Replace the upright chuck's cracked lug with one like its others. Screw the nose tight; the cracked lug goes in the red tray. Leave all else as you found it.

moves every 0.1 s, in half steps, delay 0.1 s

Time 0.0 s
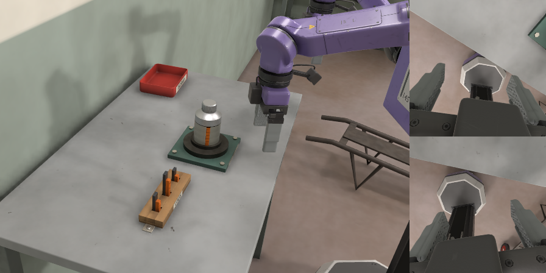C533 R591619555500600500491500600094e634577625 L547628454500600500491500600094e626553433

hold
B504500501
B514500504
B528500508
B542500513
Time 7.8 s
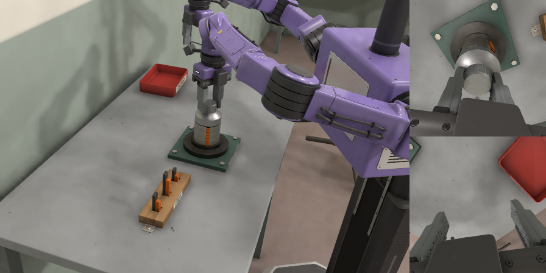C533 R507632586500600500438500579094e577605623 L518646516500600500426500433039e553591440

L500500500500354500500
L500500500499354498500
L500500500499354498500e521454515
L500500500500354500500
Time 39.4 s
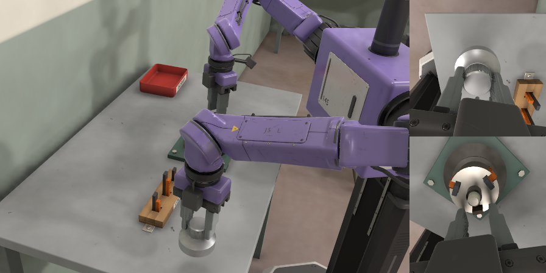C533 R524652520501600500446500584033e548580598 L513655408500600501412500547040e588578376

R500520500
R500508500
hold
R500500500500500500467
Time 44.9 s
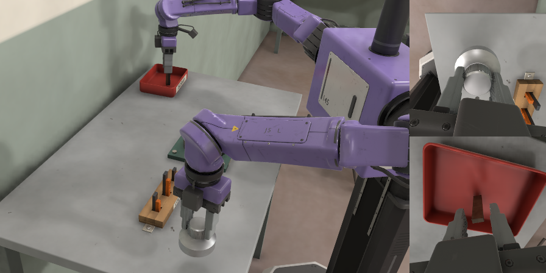C533 R482665616500600500483500598036e565600618 L513655408500600501412500547040e588578376

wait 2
R502472499
R501446494
R503430472500504500500
R505436445500506500500
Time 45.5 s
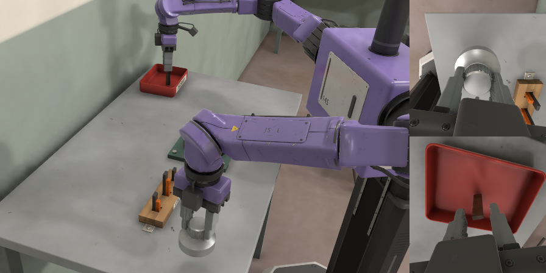C533 R482662616500600500483500598036e566600618 L513655408500600501412500547040e588578376

R506450409500508500500
R508462386500510500500
R510470370500512500500e484482489
R511472365500512500500e479480485
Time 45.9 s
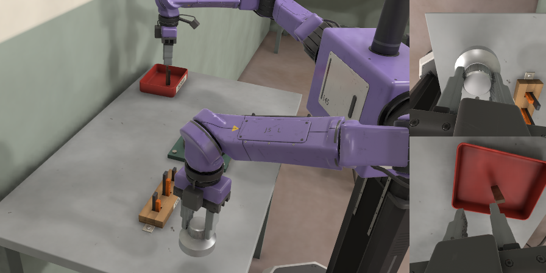C533 R483652601500600500488500599036e565596617 L513655408500600501412500547040e588578376

R510474363499512498500
R510474363499512498500
R510474363499512498500
R510474363500512500500
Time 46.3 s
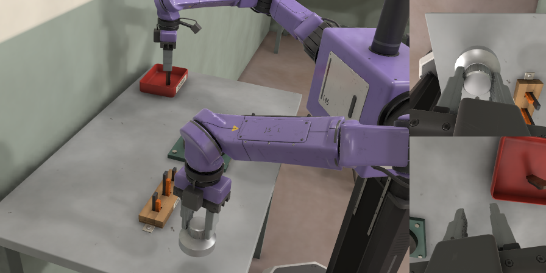C533 R485648579500600500495500600036e560591613 L513655408500600500412500547040e588578376

R510474363500512500500
R510474363498512501500e455456448
R508476364498512501500e453458442
R510480363497512499500e454460435
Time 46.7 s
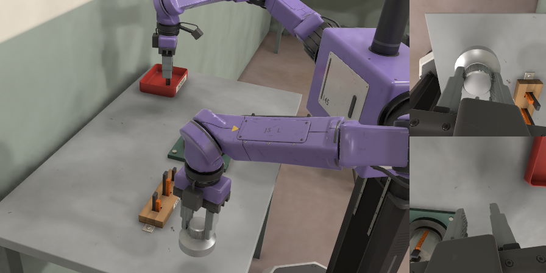C533 R486644559500600501501499600036e555584607 L513655408500600501412500547040e588578376

R510482363497512499500e453458426
R510486363497512499500e455460419
R509488361498512501500e456462412
R509490361498512501500e457468407
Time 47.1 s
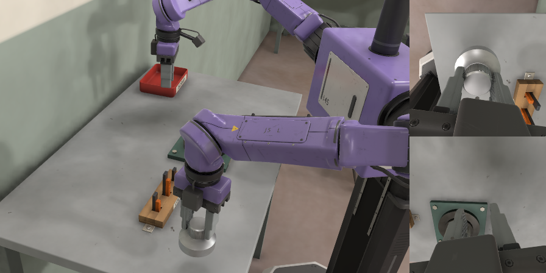C533 R488641534500600500509500600036e545576592 L513655408500600501412500547040e588578376

R509494361500512500500e459472403
R509498361500512500500e463478398
R509502361498512501500e467484393
R509508361498512501500e470492391
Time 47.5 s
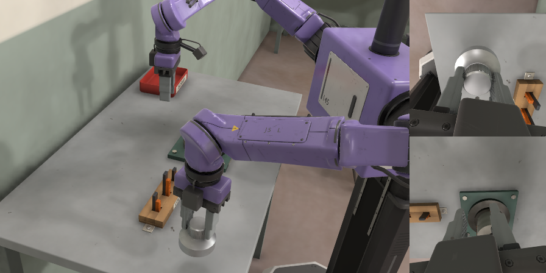C533 R489640511501600501516499599036e539572574 L513655408500600500412500547040e588578376

R509514361498512501500e474502389
R508522364498512501500e476510385
R509532366498510501500e481520384
R507540367498510501500e487528383
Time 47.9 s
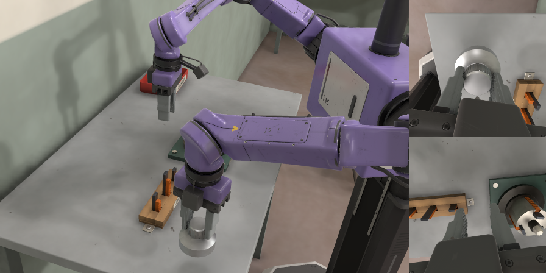C533 R491642491501600501522499598036e535572560 L513655408500600501412500547040e588578376

R508546371498510501500e491536382
R505546378498510501500e496544386
R505542397498510501500
R505534419
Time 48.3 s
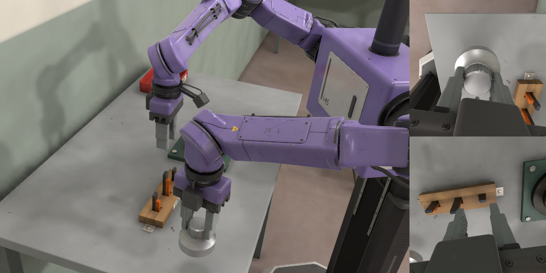C533 R493649470501600501528499596036e534577540 L513655408500600501412500547040e588578376

R504522450
R501510476
hold
hold
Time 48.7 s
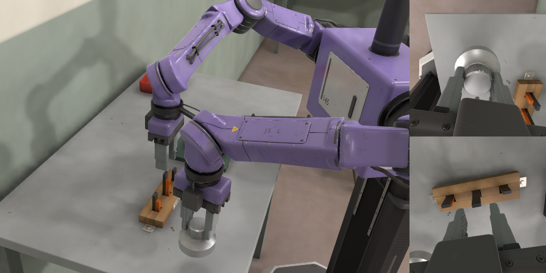C533 R494653459501600500530499595036e535582530 L513655408500600501412500547040e588578376

hold
hold
R500516500500500500497
R502534499
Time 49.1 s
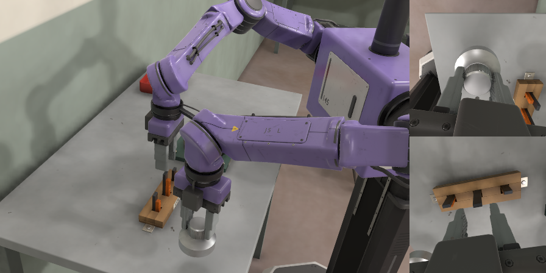C533 R493653459501600500530500595036e535582530 L513655408500600501412500547040e588578376

R502544499
R502542499499498503500
R502536499
R503532501
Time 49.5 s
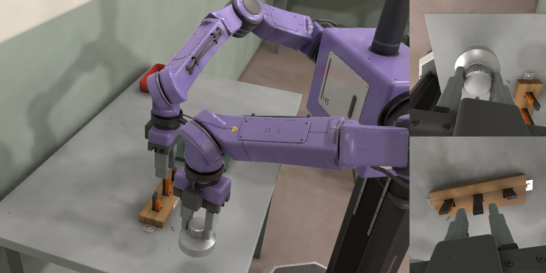C533 R494661458500600500530500595033e534584529 L513655408500600501412500547040e588578376

R503522501500500500500
R500512500
hold
R500500500500500500467
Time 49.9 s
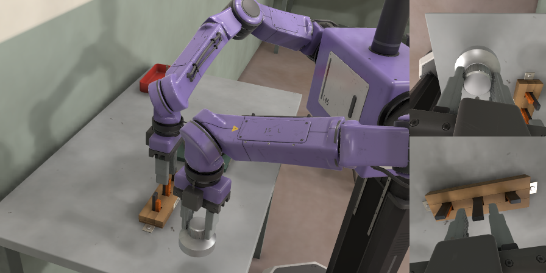C533 R494664458500600500530500595033e534585529 L513655408500600501412500547040e588578376

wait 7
R501498502
hold
hold
hold
R500478500e499498506
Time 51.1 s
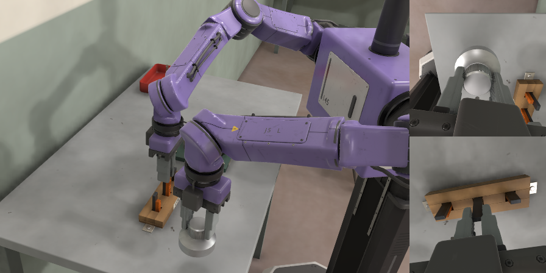C533 R494664458500600500530500595015e534585529 L513655408500600501412500547040e588578376

R500454500
R500432500
R502420503
R506404510500498500500
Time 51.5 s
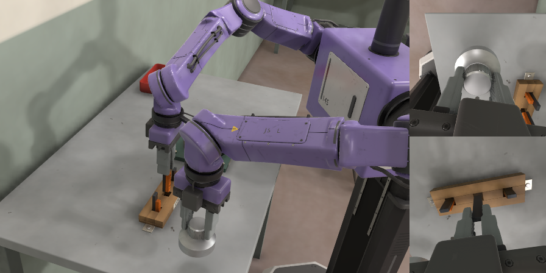C533 R494656458500600500530500595015e534584530 L513655408500600501412500547040e588578376

R512394523500494500500e513448532
R528404551500480500500e510442567
R543424582500466500500e506442598
R554444606502456499500e508448623
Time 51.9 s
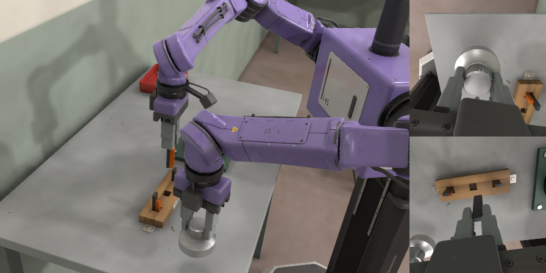C533 R496641463499600500524501597015e536575535 L513655408500600501412500547040e588578376

R558454617501454497500e513458632
R561460618501452497500e519470633
R561464618502452499500e525482631
R562468619502452499500e529492631
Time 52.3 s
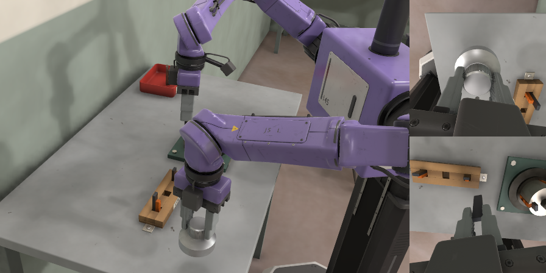C533 R505633481499600499498501600015e538567556 L513655408500600501412500547040e588578376

R563474621502450499500e534504630
R564480623502450499500e540514629
R563488621502450499500e545524626
R561496618502452499500e547534617
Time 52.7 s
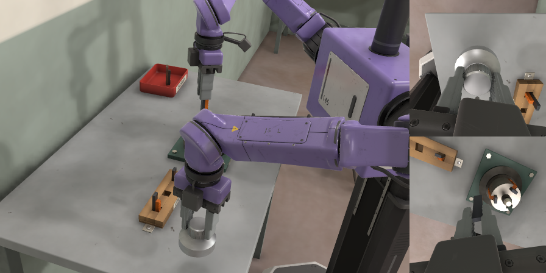C533 R516628504499600499467501595015e545568583 L513655408500600501412500547040e588578376

R556506606502454499500e546542606
R543526582502466499500e535544580
R529544553502478499500e519540552
R516558528e503534527
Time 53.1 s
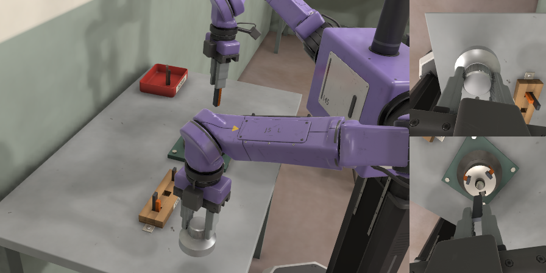C533 R523630518499600499449500586015e551573596 L513655408500600501412500547040e588578376

R506560510e493528512
R502544503
hold
hold
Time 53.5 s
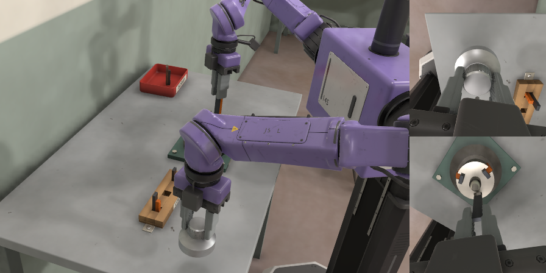C533 R524639520499600500447500585015e550579600 L513655408500600501412500547040e588578376

hold
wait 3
R500502500
R500504500
R500506500
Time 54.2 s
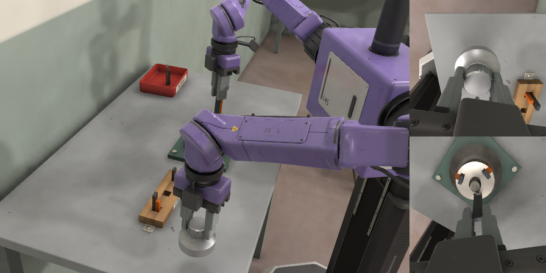C533 R524639520499600500447500585015e550579600 L513655408500600501412500547040e588578376

R500508500
R500510500
R500510500
R500508500
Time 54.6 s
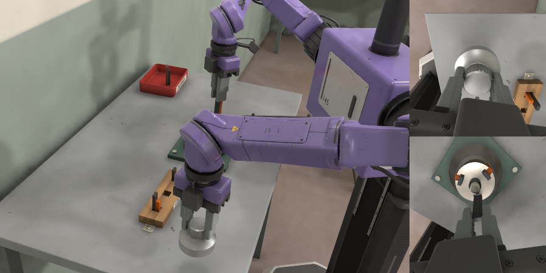C533 R524641520499600500447500585015e550579600 L513655408500600501412500547040e588578376

hold
hold
hold
R500520500
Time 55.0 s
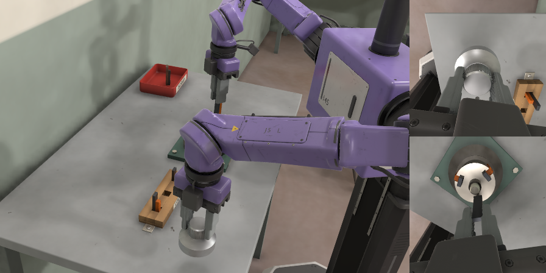C533 R524642520499600500447500585015e550579600 L513655408500600501412500547040e588578376

R500540500
R501556502
R501558502
R501550502500500500500
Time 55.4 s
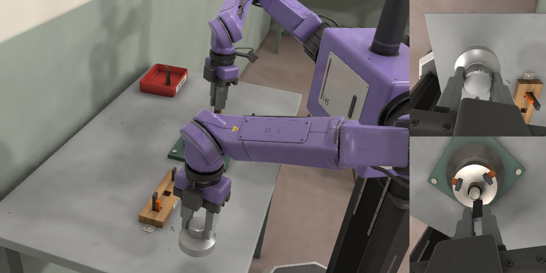C533 R524648520499600500447500585015e549581600 L513655408500600501412500547040e588578376

R500538500e489520498
R500528500
R500522500
hold
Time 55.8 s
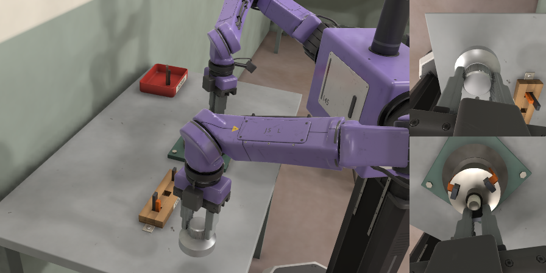C533 R524655520500600500447500585015e547585599 L513655408500600501412500547040e588578376

R501508502
hold
hold
hold
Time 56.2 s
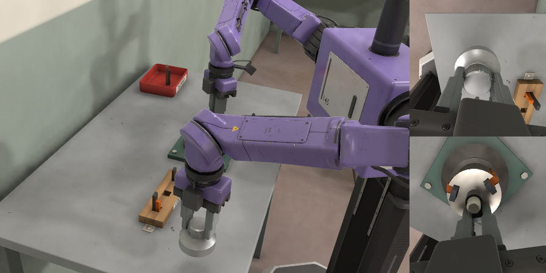C533 R524656520499600500447500585015e547585600 L513655408500600501412500547040e588578376

R500502500502500499517 L501492528
R500498500 L503484560500496500500
R501480502500500500500 L505474594498494501500e473470536
R501454502 L507468614500492500500e466464548
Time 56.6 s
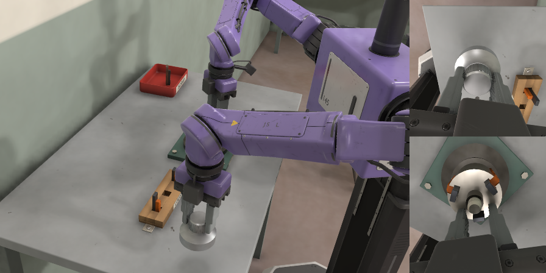C533 R524655520500600500447500585032e547584599 L514653415500600500411500546040e586575379

R500426507 L507466626500492500500e463462554
R499412517500500500503 L509466629500492500500e460460564
R489424550 L508466631500490500500e460462568
R482450587499500498503 L509468632500490500500e462464574
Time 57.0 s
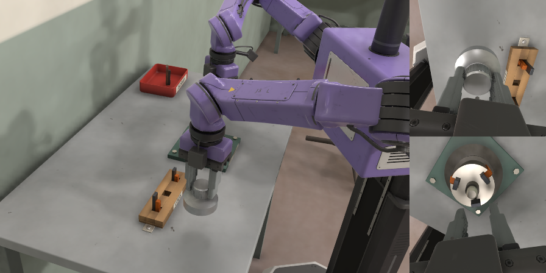C533 R524642522499600500447500585035e551581602 L515648436500600500409500541040e580569389

R475476616 L507466633502490499500e464466578
R472490630 L507466633500490500500e467468583
R471494633 L507466633500492500500e470472586
R473496632503500501505 L508468631501492502500e472476589
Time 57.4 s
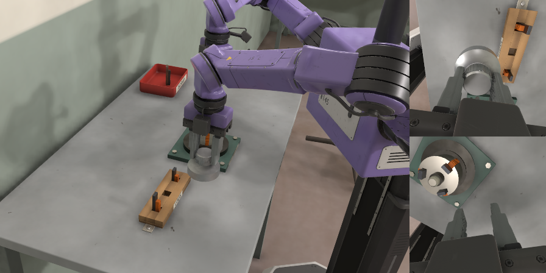C533 R519639542500600499447501585038e562590614 L515642458500600500407500536040e574564403

R472494630 L509468629501492502500e476480592
R473496632503500501503 L508466628501490502500e478482595
R471496633 L508466631502490499500e480488598
R471496633 L508466631502490499500e484492601
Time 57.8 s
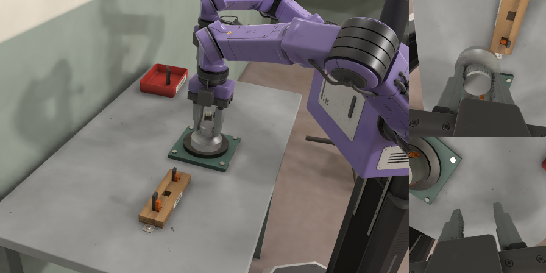C533 R514638563500600499447501585046e573601621 L517637479500600500405500531040e570560418

R472496630 L508468631502490499500e488498603
R473496624502500499504 L508468631501490502500e491502605
R478496607 L508468628501490502500e495508608
R483498585 L508474623501490502500e498514604
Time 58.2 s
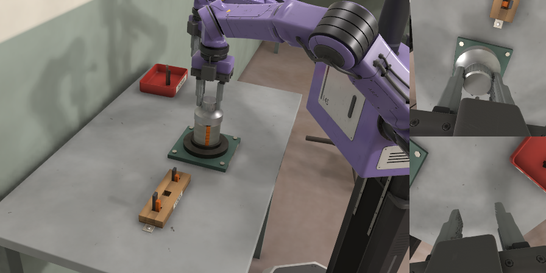C533 R509637584500600499447501585050e579608624 L518632501500600500403500525040e568561436

R488498552 L507498600500486500500e497520588
L505524575500480500500e491528563
L503548541500476500500e487528535
R500500500 L501556516503476501500e484526512
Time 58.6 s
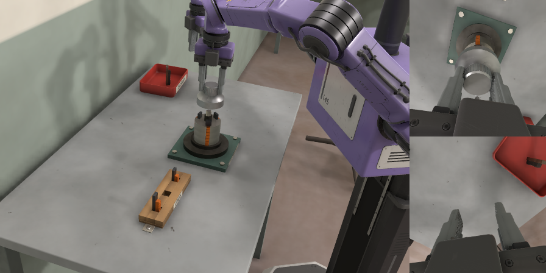C533 R508637591500600499447501585050e580609624 L518633515500600499402501517040e567563447

L499542503e488516500
Le493508497
hold
hold
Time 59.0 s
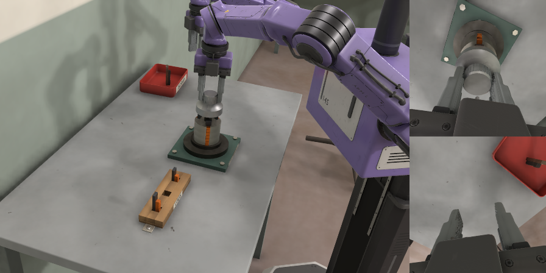C533 R508637590500600500447500585050e580609624 L518639516500600501400500509040e565567449

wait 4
R501498497
hold
hold
hold
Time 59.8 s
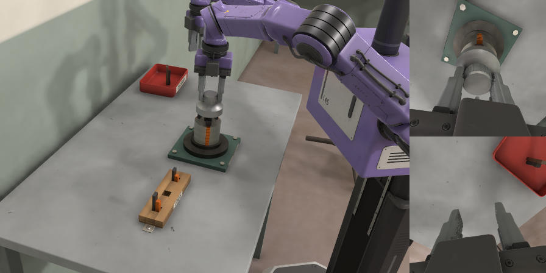C533 R508637590500600500447500585050e580609624 L518639516500600501400500509040e565567448

R500500500
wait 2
L500508500
L500516500
L500522500
L499520498500498500500
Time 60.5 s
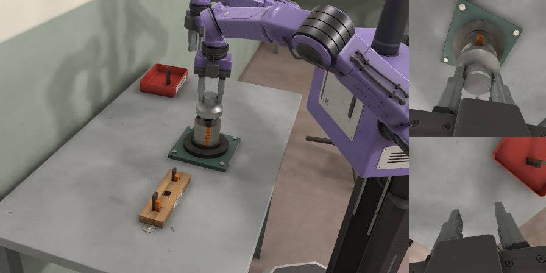C533 R508637590500600500447500585050e580609624 L518642516500600501400500509040e565567449

L499516498
L499512498
L502510499
L502508499
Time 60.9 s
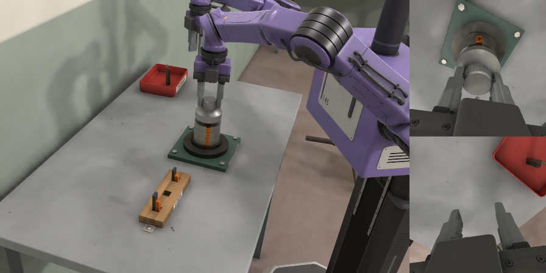C533 R508637590500600500447500585050e580609624 L518644516500600500400500508040e564568449

hold
L502504499
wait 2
L502504499500528500500e490512492
L502504499500558500500
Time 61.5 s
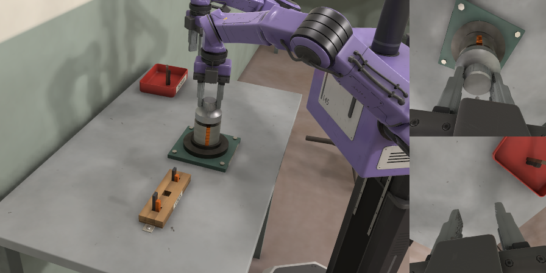C533 R508637590500600500447500585050e580609624 L518644516500600501400500508040e564568449

L502504499498596501500e474532478
L502504499498622501500
L502504499500638500500
L502504499500644500500e471546473
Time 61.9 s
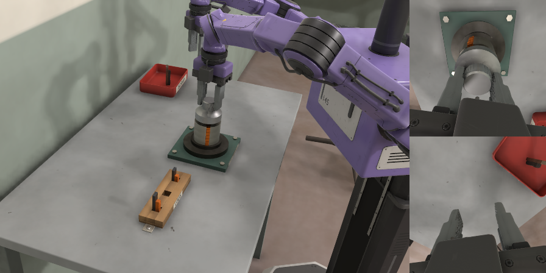C533 R508637590500600500447500585050e580609624 L518644516500600500424500565040e560573445

L502504499500646500500
L502504499500646500500e472554475
L502504499500646500500
L502504499500646500500e478556481
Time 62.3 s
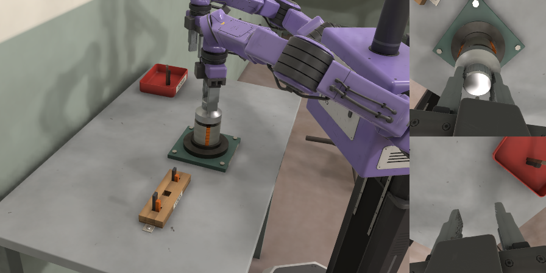C533 R508637590500600500447500585050e580609624 L518645516500600500497500600040e556581442

L502504499500646500500
L502504499500646500500e481560486
L502504499500646500500
L502504499500648500500e486558493
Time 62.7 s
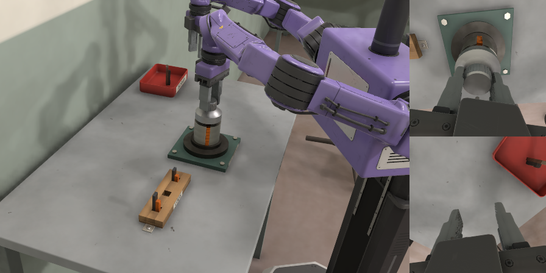C533 R508637590500600500447500585050e580609624 L518645516500600500571500570040e553590439

L502504499500648500500
L502504499500648500500e491558496
L502504499500646500500
L502504499500646500500e493560504
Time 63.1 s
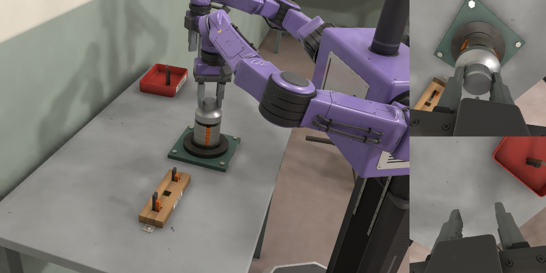C533 R508637590500600500447500585050e580609624 L518645516500600500600500505040e552596439

L502504499500646500500
L502504499500646500500e496560509
L502504499500646500500
L502504499500646500500
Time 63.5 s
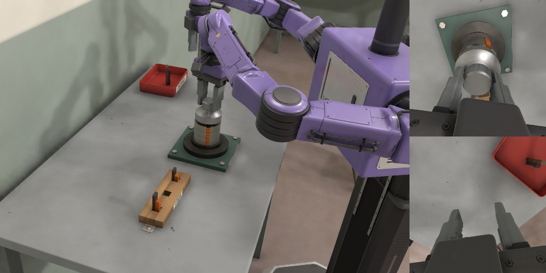C533 R508637590500600500447500585050e580609624 L518645516500600500572500430040e551604440

L502504499500648500500
L502504499500648500500e502524503
L502504499500646500500e501512502
L502504499500646500500e502510499
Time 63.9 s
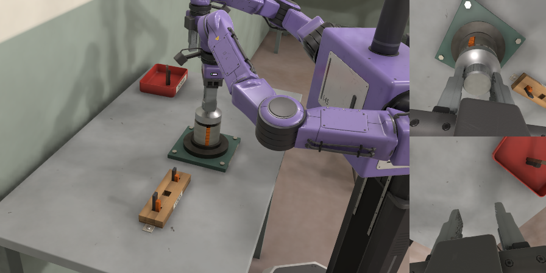C533 R508637590500600500447500585050e580609624 L518645516500600500497500400040e551611442

L502504499500646500500e502510499
L502504499500646500500e500504500
L502504499500646500500e501502497
L502504499500644500500
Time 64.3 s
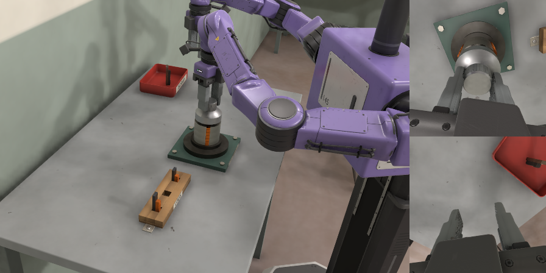C533 R508637590500600500447500585050e580609624 L518645516500600500425500434040e551611442

L502504499500636500500
L502504499500620500500
L502504499500582500500
hold
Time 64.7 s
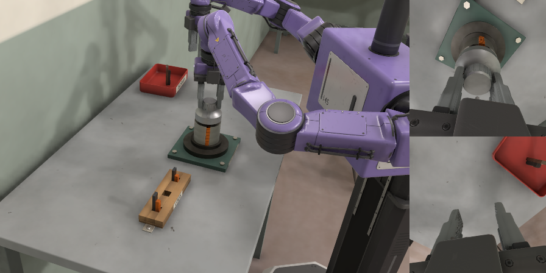C533 R508637590500600500447500585050e580609624 L518645516500600500400500507040e551614443

hold
hold
hold
L502506499500502500513
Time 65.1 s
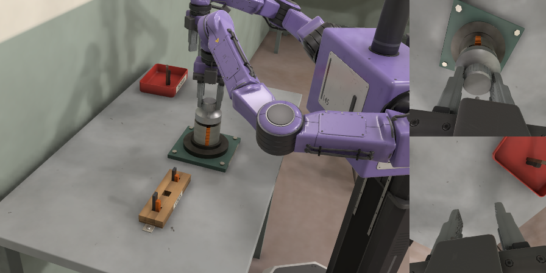C533 R508637590500600500447500585050e580609624 L518645516500600500401500514040e552615443

hold
hold
hold
L500498500500496500500
L500498500500472500500
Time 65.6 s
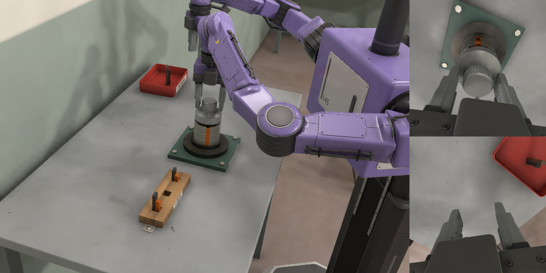C533 R508637590500600500447500585050e580609624 L518646516500600500401500514053e552615443

L500500500500442500500
L500500500500406500500e497470488
L499500498500380500500
L499498498500364500500e498460485
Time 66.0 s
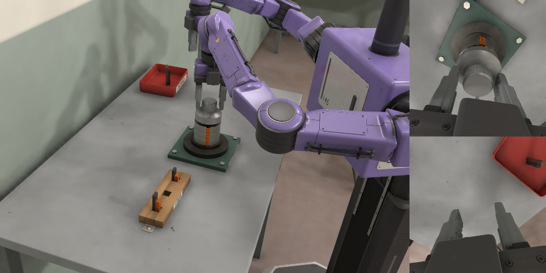C533 R508637590500600500447500585050e580609624 L518646516500600500401500488053e551612442

L499498498500358500500
L502498499500356500500e501450487
L502500499500356500500
L502500499500356500500e504454491
